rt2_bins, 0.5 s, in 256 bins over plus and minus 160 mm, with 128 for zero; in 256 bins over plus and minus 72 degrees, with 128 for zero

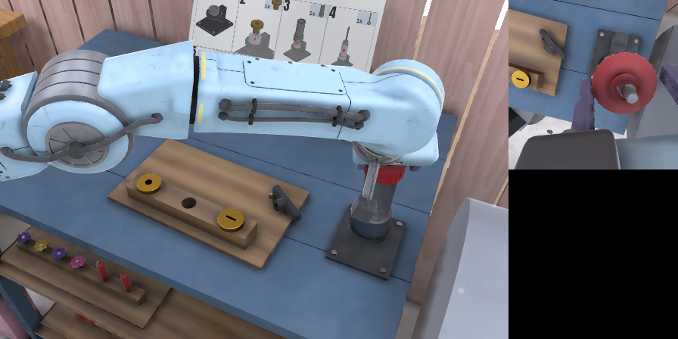R 770 -211 1007, 26 41 -87, 85 -53 0, 66. Camera 385 -581 1483, 34 63 -69, 87 -48 -1

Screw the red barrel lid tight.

0 132 132 128 128 127 109 87
